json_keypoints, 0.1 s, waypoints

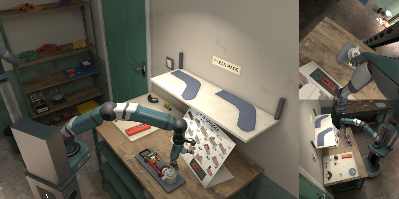R 253 -639 125, 46 -38 -80, -61 52 -59, 96, tips 15 -12 123, 21 106 124, 5 107 125. Base. Camera -700 -923 1139, 75 38 -54, 44 -90 -2
{"arm": {"points": [198.7, -593.8, 221.5, 288.8, -669.9, 159.4, 218.0, -609.1, 90.5], "thumb": [15.0, -11.9, 123.0], "index": [20.8, 106.2, 123.8], "middle": [4.9, 106.5, 124.6]}, "base": [0.0, 0.0, 0.000]}

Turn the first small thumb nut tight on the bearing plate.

{"arm": {"points": [205.6, -589.3, 214.8, 267.4, -690.4, 153.7, 219.1, -611.2, 84.0], "thumb": [14.9, -11.8, 123.3], "index": [20.7, 106.4, 124.5], "middle": [3.8, 113.6, 124.6]}}
